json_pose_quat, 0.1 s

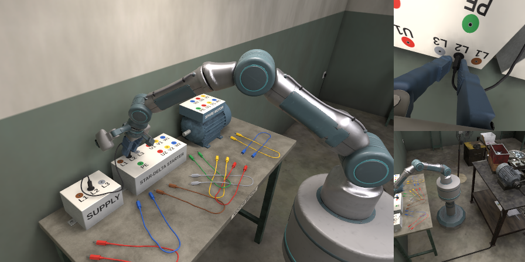R 647 494 116, 42 14 -90, -30 95 1, 17. Base. Camera -196 765 731, 70 -50 -52, -56 -83 4
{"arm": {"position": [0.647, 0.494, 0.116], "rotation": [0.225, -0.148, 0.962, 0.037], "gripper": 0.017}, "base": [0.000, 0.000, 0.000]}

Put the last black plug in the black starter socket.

{"arm": {"position": [0.648, 0.494, 0.116], "gripper": 0.002}}
